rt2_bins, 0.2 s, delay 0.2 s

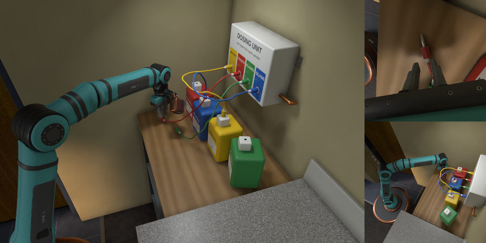R 782 312 898, 0 0 -100, 96 27 0, 25. Camera 340 -596 1630, 41 67 -61, 84 -53 -2

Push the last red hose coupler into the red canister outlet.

0 128 128 128 129 128 128 198
